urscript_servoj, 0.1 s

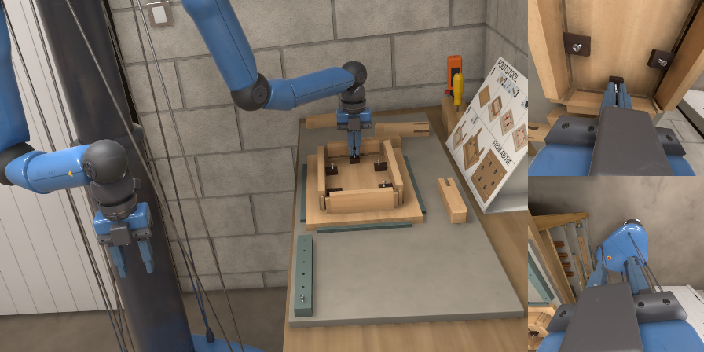R joints -20 -18 124 0 -106 50, 305 -134 167, 0 0 -100, -50 -87 0, 40. L joints 85 10 79 -1 -91 -126, 110 621 78, -3 -4 -100, -66 -75 5, 8. Torso joints 831. Base. Camera 1193 -375 753, -76 47 -44, 58 80 -13
servoj([-0.3485, -0.3145, 2.1620, -0.0014, -1.8429, 0.8701]) # right
rq_move(147) # right
servoj([1.4845, 0.1694, 1.3825, -0.0246, -1.5900, -2.2035]) # left
rq_move(234) # left
set_torso([0.831])
set_base([0.000, 0.000, 0.0000])

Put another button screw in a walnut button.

servoj([1.4880, 0.1708, 1.3702, -0.0246, -1.5793, -2.2067]) # left
rq_move(255) # left
set_base([0.000, 0.000, 0.0003])
